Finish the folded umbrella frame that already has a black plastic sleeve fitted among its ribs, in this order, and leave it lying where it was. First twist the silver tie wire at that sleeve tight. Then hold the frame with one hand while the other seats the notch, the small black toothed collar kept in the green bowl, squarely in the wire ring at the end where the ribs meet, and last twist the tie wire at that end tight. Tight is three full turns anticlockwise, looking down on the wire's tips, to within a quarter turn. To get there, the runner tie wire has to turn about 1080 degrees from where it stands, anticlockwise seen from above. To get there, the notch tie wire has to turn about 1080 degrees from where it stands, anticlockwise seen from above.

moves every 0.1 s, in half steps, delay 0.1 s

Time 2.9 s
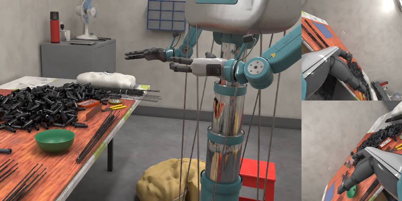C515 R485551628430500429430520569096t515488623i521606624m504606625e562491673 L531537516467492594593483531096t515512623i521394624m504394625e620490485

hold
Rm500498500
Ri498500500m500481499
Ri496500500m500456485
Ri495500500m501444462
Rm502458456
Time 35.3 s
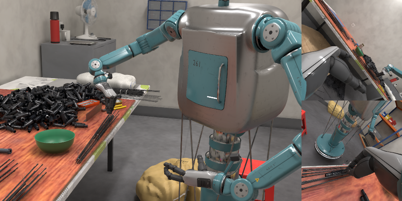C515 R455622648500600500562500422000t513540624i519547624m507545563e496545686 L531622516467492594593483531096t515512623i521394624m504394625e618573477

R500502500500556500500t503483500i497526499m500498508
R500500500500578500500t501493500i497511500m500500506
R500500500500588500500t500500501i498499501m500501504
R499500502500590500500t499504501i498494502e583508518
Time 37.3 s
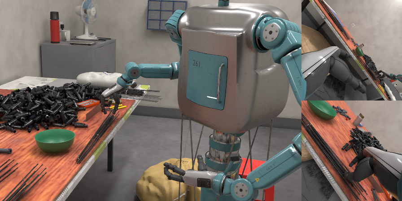C515 R455623648499600500401499487012t515528624i515566626m507543574e548571674 L531622516467492594593483531096t515512623i521394624m504394625e618573477

R499500504500522500500t500503500i500494500
R499500504500526500500
R499500502500524500500t500504500i501494500
R500500500500514500500t500503500i501494500
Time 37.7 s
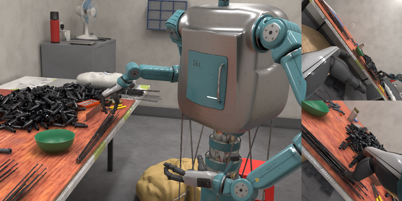C515 R455622649499600500400499502007t515530624i515561626m507543574e549575669 L531622516467492594593483531096t515512623i521394624m504394625e618573477

Rt500503500i501494500
Rt500504500i501494500
R500500500501498498500i501494499
Rt499504500
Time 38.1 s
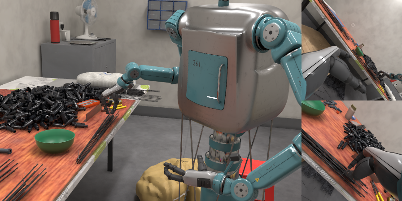C515 R455622649500600500400500506000t516534624i517554626m507543574e549577666 L531622516467492594593483531096t515512623i521394624m504394625e618573477

R500502500500496500500t500504500
R500500500500492500500t500504500
R500500500500488500500t500504500
R499500502500480500500t500504500
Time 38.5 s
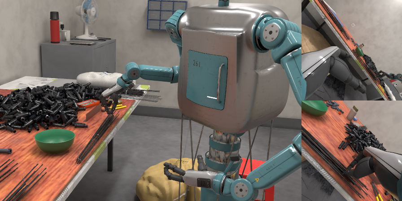C515 R455622649500600500400500501000t515538624i517551625m507543574e549576668 L531622516467492594593483531096t515512623i521394624m504394625e618573477

R500500500500470500500t500501500
R500500500500454500500t500504498i500495498m500500498
R500500500500442500500t500508497i501491497m500500497
R500500500500436500500t500509496i501490496m500500497
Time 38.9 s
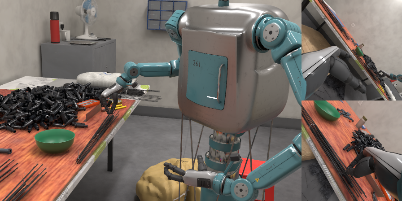C515 R455623649500600500403500474000t516540624i517550625m507543573e546569677 L531622516467492594593483531096t515512623i521394624m504394625e618573477

R500500500497436501500t500506498i501494498m500500497
R500500500498436499500t500506498m500500497e440430549
R500500500500436500500t500507498i501494498m500500497e450466523
R498502499500436500500i501493497m500500497e458492506
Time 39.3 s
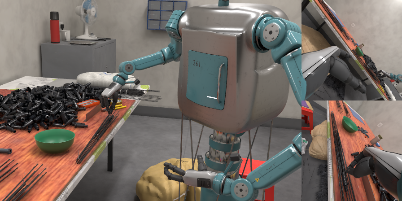C515 R455622649500600500426500433000t516542623i517549625m507544569e535552690 L531622516467492594593483531096t515512623i521394624m504394625e618573477

R501502498500436500500m500500497
R501500498500434500500t500507497i501492497m500500497
R500500500500434500500m500500497
R500502500500436500500m500500497
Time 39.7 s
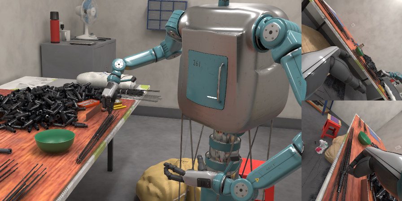C515 R455622649500600500471500404000t515542623i517549625m507544565e523551691 L531622516467492594593483531096t515512623i521394624m504394625e618573477

R500502500500436500500m500501498
R500500500500436500500
R500502500500436500500m500501499
R500502500501434498500
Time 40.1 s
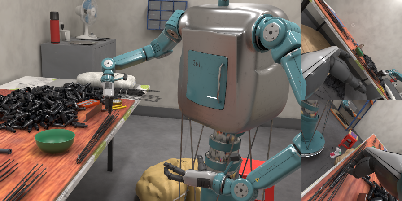C515 R455622648499600500512500401000t515542623i517549625m507544563e514550690 L531622516467492594593483531096t515512623i521394624m504394625e618573477

R500500500501434498500e433482485
R500500500502436501500
R500502500500438500500
R500502500500444500500
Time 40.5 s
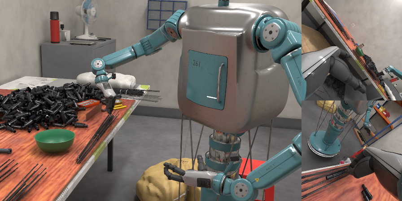C515 R455622648500600500557500418000t515542623i517549625m507545563e500547687 L531622516467492594593483531096t515512623i521394624m504394625e618573477

R500500500500454500500
R500500500500466500500
R500502500500476500500
hold
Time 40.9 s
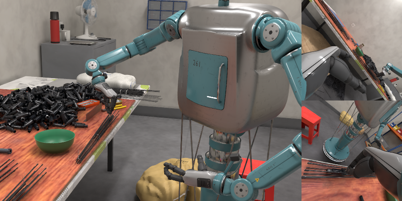C515 R455622648500600500579500439000t515542623i517549625m507545563e493546684 L531622516467492594593483531096t515512623i521394624m504394625e618573477

hold
R500500500500500500500
hold
Rt501505499i501497498m500499503
R500502500t500499501i500502500m500499506
Rt500494501i499507501
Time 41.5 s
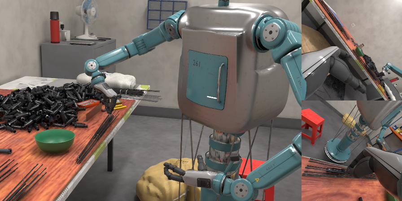C515 R455622648500600500581500442000t515542623i517549625m507544564e492546683 L531622516467492594593483531096t515512623i521394624m504394625e618573477

R500502500500502500500t500492501i499508501m500500506
R500500500500504500500t500492500i499507500
R500500500500506500500t500489500i499510500
R500500500500510500500t500492500i499509500m499500502
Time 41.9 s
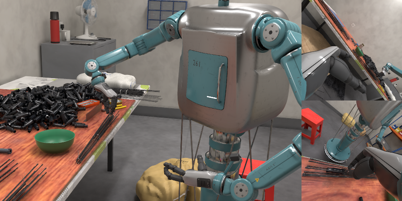C515 R455623648500600500580500440000t515535624i516557625m507544571e492546683 L531622516467492594593483531096t515512623i521394624m504394625e618573477

R500500500500520500500t500495500m499500502
R500500500500532500500e519494513
R500500500500554500500m500500502
R500500500500576500500
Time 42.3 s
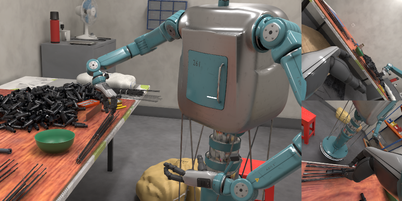C515 R455623648500600500571500429012t515528624i515565625m506544573e494546685 L531622516467492594593483531096t515512623i521394624m504394625e618573477

R500500500500586500500
R497500501500588500500
R497500501500588500500
R500500500500588500500
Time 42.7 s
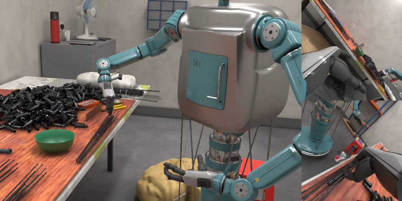C515 R455623648500600500518500402012t515528624i515566625m506544574e509549690 L531622516467492594593483531096t515512623i521394624m504394625e618573477

R502500501500588500500e578500513
R499500502500588500500
R500500500499588502500e576516495
R500500500499588502500e582540478
